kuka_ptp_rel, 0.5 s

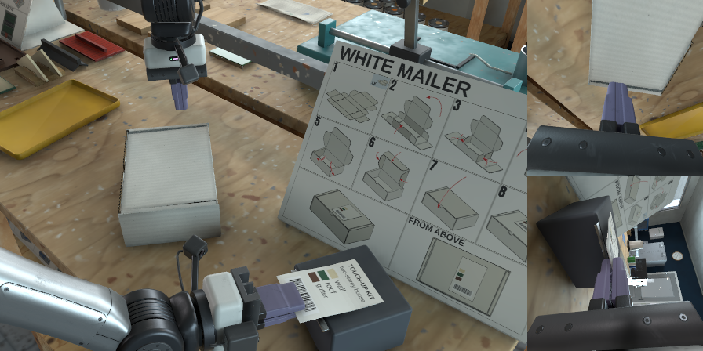R joints 46 42 -92 57 -113 -38 97, 635 -327 86, 88 46 -10, 9 5 99, 0. L joints 57 21 -86 104 58 -90 8, 416 20 153, 0 0 -100, -96 -28 0, 0. Torso joints 544. Base. Camera 660 -738 604, -11 78 -62, 99 13 0

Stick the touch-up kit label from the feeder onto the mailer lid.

R: PTP_REL {A1 -2.17, A2 9.33, A3 5.50, A4 17.61, A5 7.55, A6 5.62, A7 -12.29}
R: GRIP(0.0)
L: PTP_REL {A1 0.06, A2 0.14, A3 0.02, A4 0.04, A5 0.04, A6 -0.02, A7 -0.10}
